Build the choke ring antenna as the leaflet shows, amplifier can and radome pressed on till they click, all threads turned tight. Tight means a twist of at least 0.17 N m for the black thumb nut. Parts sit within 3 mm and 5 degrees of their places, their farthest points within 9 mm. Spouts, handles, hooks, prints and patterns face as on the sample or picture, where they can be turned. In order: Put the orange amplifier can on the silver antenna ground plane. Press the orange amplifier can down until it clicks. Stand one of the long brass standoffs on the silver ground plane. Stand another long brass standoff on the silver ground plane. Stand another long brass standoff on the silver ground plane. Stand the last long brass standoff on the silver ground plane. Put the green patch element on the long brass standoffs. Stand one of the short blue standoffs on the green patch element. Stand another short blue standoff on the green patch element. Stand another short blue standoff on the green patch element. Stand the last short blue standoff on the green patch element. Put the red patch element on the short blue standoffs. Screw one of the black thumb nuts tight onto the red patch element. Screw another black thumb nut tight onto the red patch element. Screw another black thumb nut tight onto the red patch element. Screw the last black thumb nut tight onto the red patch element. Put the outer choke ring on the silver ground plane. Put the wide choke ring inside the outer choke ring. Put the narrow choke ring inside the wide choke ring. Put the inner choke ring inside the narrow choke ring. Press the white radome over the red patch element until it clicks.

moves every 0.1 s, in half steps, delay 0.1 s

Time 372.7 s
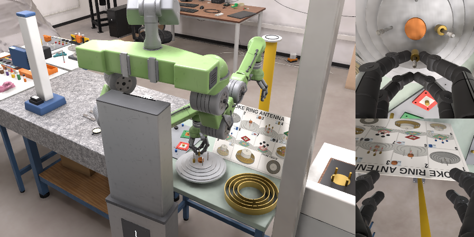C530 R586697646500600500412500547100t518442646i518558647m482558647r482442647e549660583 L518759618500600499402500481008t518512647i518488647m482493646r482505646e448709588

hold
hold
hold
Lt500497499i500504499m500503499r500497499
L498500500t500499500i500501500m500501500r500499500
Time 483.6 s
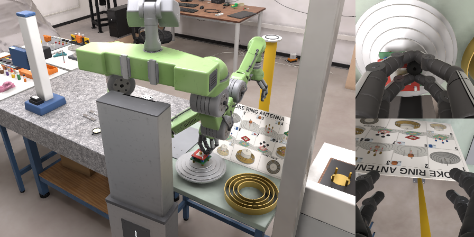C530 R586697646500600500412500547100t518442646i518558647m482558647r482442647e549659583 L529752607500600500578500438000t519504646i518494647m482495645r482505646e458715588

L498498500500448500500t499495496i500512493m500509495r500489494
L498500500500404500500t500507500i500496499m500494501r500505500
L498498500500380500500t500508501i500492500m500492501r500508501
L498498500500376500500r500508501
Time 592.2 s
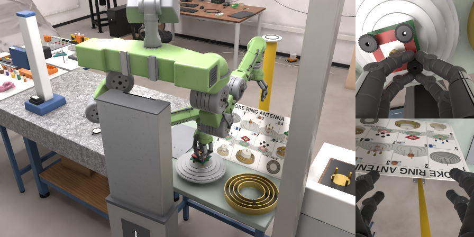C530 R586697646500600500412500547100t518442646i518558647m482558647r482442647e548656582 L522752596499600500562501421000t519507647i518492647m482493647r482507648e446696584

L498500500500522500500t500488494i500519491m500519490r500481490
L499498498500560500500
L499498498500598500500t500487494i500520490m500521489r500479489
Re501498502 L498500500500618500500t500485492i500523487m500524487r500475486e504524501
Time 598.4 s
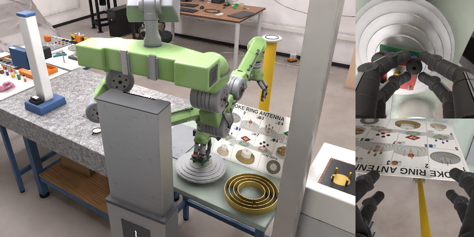C530 R586697646500600500412500547100t518442646i518558647m482558647r482442647e548655582 L522752596500600500458500409011t518514647i518487646m482487647r482513647e446696584

L498500500500376500500
L499498498500382500500e500490500
L499498498500424500500
L499498498500468500500
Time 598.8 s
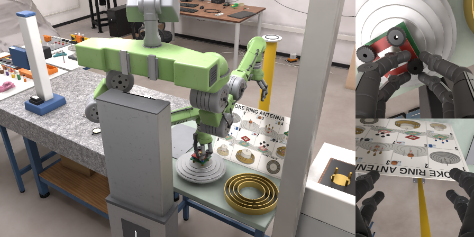C530 R586697646500600500412500547100t518442646i518558647m482558647r482442647e548655582 L522752596500600500551500414011t518514647i518487646m482487647r482513647e446695584

hold
hold
Lt500497500i500502500m500503500r500497500
L498500500t500495500i500504500m500505500r500494500
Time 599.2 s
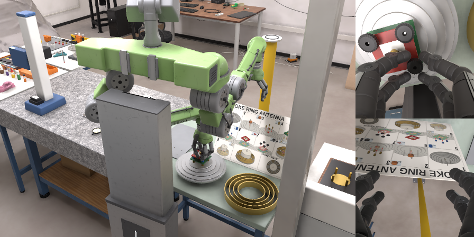C530 R586697646500600500412500547100t518442646i518558647m482558647r482442647e548655582 L522752596500600500563500422011t518514647i518487646m482487647r482513647e446694584

L498500500500502500500t500495500i500504500m500505500
Lt500495500i500505500m500505500r500494500
L499500498500502498500t500495500i500505500m500505500r500495500
L499500498500504498500i500505500
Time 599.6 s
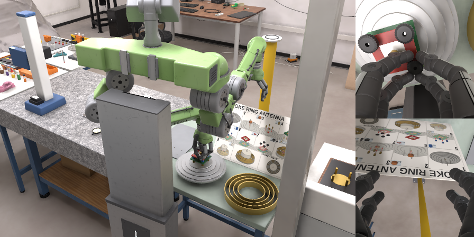C530 R586697646500600500412500547100t518442646i518558647m482558647r482442647e548655582 L522752596500600499562500422001t518508647i518491647m482492647r482507647e446694584

L496500499502510500500t500495498i500506498m500507497r500492497
L496498499502522500500t500486493i500519490m500521489r500479489
L498500500500558500500t500485492i500521489m500522488r500478488
L498498500500594500500t500488494i500517492m500518491r500482490
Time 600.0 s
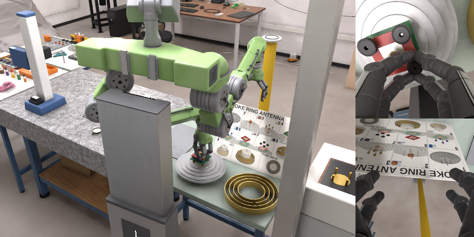C530 R586697646500600500412500547100t518442646i518558647m482558647r482442647e548655582 L522752596500600500556500417000t519505647i518493646m482494647r482506647e446695584

Re501498502 L498498500500616500500t500486493i500520490m500520489r500478488e504522501
L499498498500620500500t500484491i500523487m500524486r500475485
L497498497500620500500t500483490i500525485m500527484r500472483
L497498497500620500500t500481488i500528482m500530481r500469480
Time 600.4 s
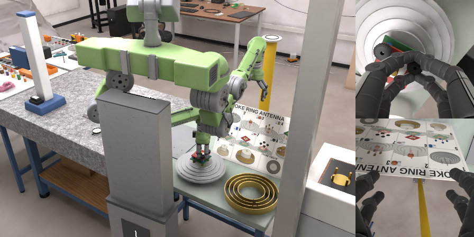C530 R586697646500600500412500547100t518442646i518558647m482558647r482442647e548655582 L522752596500600500476500403000t519503646i518495646m482495646r482505647e446698584

L498498500500620500500t499479487i500531479m500532478r500466477
Re502500500 L498498500500620500500t499478486i500533478m500534477r500465476e506524501
L496498499500620500500
L496498499500620500500i500533478
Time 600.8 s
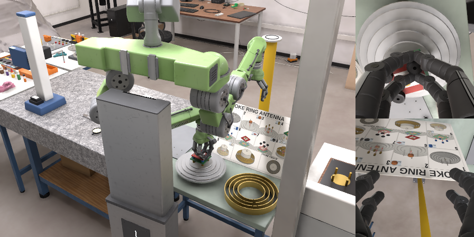C530 R586697646500600500412500547100t518442646i518558647m482558647r482442647e548655582 L522752596500600500411500454000t519503646i518494646m482496646r482505647e447702584

L498500500500620500500
L498500500500620500500
Re501500502 L496498499500620500500m500533477e508522502
L496498499500620500500
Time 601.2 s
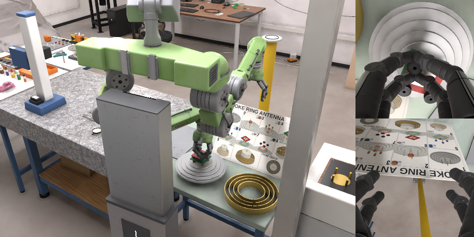C530 R586697646500600500412500547100t518442646i518558647m482558647r482442647e548655582 L522752596500600500407500536000t519503646i518494646m482496646r482505647e447706584

L499498498500620500500
L499498498500620500500
L499500498500620500500m500532478
L499498498500620500500
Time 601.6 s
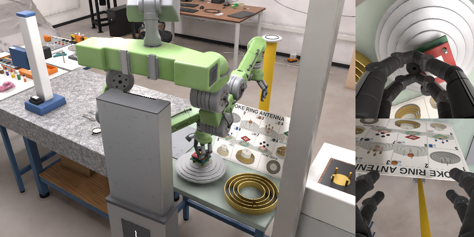C530 R586697646500600500412500547100t518442646i518558647m482558647r482442647e548655582 L522752596500600500465500594000t518502645i518495646m482498645r482504647e448710584

L496498499502620500500t500484491i500525485m500524486r500473483e506506501
L496500499500620500500t500485492i500524486m500522487r500474484e502500500
L496500499500620500500
L496500499500620500500t500484491i500527484m500524485r500470482e500498500
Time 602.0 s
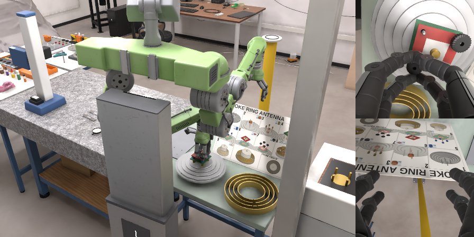C530 R586697646500600500412500547100t518442646i518558647m482558647r482442647e548655582 L522752596500600499547501588000t519502645i518495646m482499645r482506647e449711584

L497500497500620498500t500482489i500530481m500526483r500467478
L496500499500620500500t500479487i500533478m500529480r500463475e498498500
L496498499500620500500t500481488i500532479m500528481r500464476
L498498500500620500500t499483489i500530481m500526483r500466478
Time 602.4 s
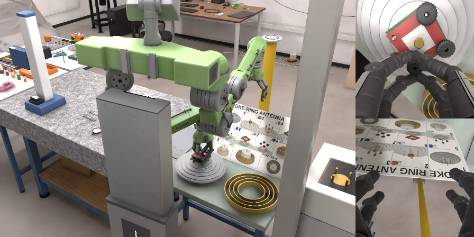C530 R586697646500600500412500547100t518442646i518558647m482558647r482442647e548655582 L522752596500600500597500523000t519501645i518494646m482499644r482507648e449712584

L498498500500620498500t499481488i500532479m500527482r500465476
L500498500500612498500t499481488i500533478m500528481r500464475
L498500500500572500500t499483489i500531480m500525483r500466477
L499500498500530500500t499481488i500534477m500528481r500462474
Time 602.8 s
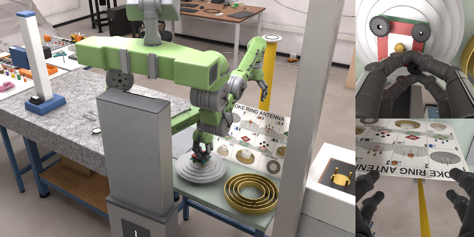C530 R586697646500600500412500547100t518442646i518558647m482558647r482442647e548655582 L522752596500600500588500453000t519501644i518493647m482500644r482507648e449714584

hold
Lt499483490i500532480m500525484r500464477
Lt499482489i500534478m500526483r500463476
Lt499491494i500524486m500515490r500474484
L496498499500498500500t500508499i500502495m500494499r500497494
Lt500521502i500486499m500478503r500513498
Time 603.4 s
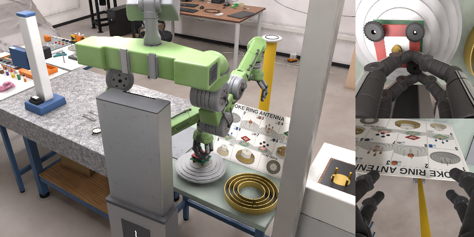C530 R586697646500600500412500547100t518442646i518558647m482558647r482442647e548655582 L522752596500600500581500442000t519501645i518492647m482500644r482508648e450714584

L498496500500500500500t500520502i500484500m500477504r500515499
L498488500t500515502
L498480500500494500500i500489502
L499480498500458500500i500490502m500497500
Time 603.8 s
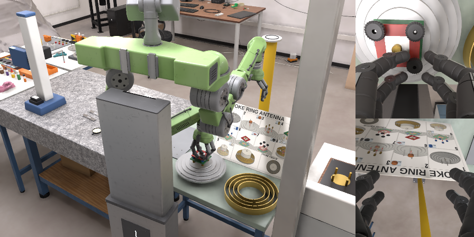C530 R586697646500600500412500547100t518442646i518558647m482558647r482442647e548655582 L522751596500600500582500442022t519522646i518484645m482479647r482521647e450714585

L503486495500420500500i500495501e500468500
L504494491500398500500i500499500e496458499
L507496489500394500500i500501500
L509498490500392500500i500502500
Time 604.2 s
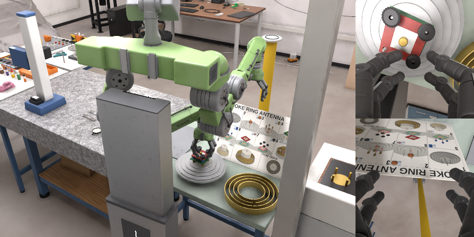C530 R586697646500600500412500547100t518442646i518558647m482558647r482442647e548655582 L523748595500600500599500485033t519524646i518475647m482477647r482524647e450708584

L509500490500392500500
L508504492500398500500
L506508493500410500500
L501516496500444500500
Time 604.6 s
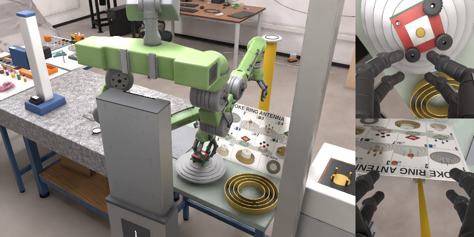C530 R586697646500600500412500547100t518442646i518558647m482558647r482442647e548655582 L525748594500600500583501556031t519524646i518476647m482477647r482524647e450703584

L499520498
L496514499
hold
hold
